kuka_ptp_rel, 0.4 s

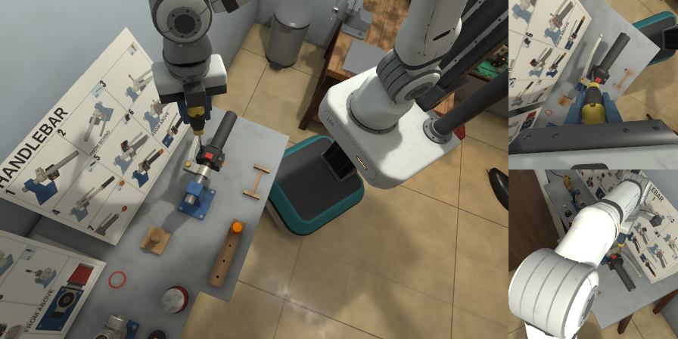R joints 14 21 95 4 65 -91, 572 -112 278, 1 7 -100, -97 25 1, 31. Torso joints 497. Camera 685 174 745, -30 -26 -92, -85 52 13

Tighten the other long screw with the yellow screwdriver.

PTP_REL {A1 -0.70, A2 -0.93, A3 1.37, A4 -1.97, A5 -2.61, A6 49.47}
GRIP(0.0)
